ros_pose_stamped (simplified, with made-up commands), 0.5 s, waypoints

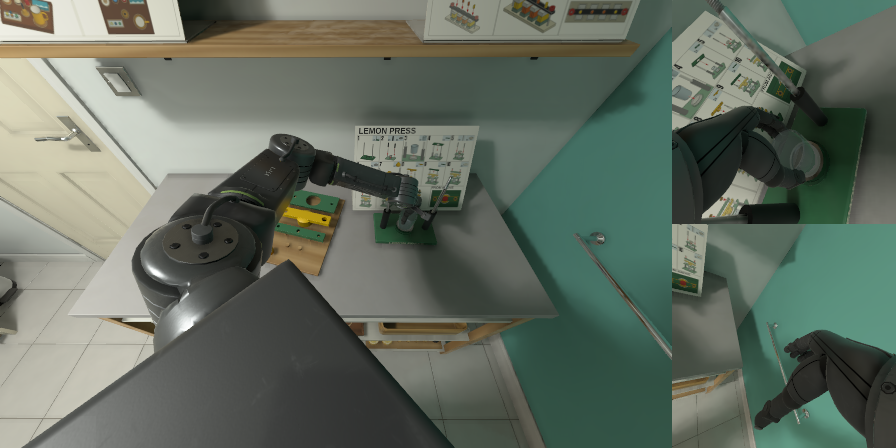R 520 -230 406, 0 0 -100, 100 0 0, 81, tips 13 -10 103, 18 89 104, 3 90 105, -11 90 102, -24 88 86. L 608 254 80, 0 0 -100, -99 -14 0, 51, tips 13 -9 105, 20 -72 106, 5 -72 105, -8 -36 47, -18 -35 42. Base. Head 48 52. Camera 105 56 660, 41 46 -79, 74 -67 0
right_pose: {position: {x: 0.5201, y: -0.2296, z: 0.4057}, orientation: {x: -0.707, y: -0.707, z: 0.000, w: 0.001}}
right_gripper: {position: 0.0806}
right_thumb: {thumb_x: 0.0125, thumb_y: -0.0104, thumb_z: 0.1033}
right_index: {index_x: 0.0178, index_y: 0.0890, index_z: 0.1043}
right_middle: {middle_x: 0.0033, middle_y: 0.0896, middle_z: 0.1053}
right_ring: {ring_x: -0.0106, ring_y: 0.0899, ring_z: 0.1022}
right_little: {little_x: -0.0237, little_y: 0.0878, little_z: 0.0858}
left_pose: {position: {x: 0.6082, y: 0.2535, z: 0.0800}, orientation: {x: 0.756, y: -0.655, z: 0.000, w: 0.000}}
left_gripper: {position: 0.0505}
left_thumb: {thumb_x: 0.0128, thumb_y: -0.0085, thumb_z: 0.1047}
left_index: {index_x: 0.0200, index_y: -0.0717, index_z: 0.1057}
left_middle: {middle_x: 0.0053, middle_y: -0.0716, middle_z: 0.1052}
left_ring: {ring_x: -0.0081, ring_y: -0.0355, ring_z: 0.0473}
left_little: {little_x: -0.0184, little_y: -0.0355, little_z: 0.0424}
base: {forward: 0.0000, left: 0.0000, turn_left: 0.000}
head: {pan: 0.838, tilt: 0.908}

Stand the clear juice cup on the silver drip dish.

right_pose: {position: {x: 0.5197, y: -0.2293, z: 0.4059}, orientation: {x: -0.707, y: -0.707, z: 0.000, w: 0.000}}
left_pose: {position: {x: 0.6081, y: 0.2536, z: 0.0784}, orientation: {x: 0.753, y: -0.658, z: -0.001, w: 0.000}}
left_gripper: {position: 0.0525}
left_thumb: {thumb_x: 0.0129, thumb_y: -0.0071, thumb_z: 0.1048}
left_index: {index_x: 0.0198, index_y: -0.0733, index_z: 0.1057}
left_middle: {middle_x: 0.0053, middle_y: -0.0733, middle_z: 0.1053}
left_ring: {ring_x: -0.0082, ring_y: -0.0352, ring_z: 0.0477}
left_little: {little_x: -0.0179, little_y: -0.0345, little_z: 0.0431}
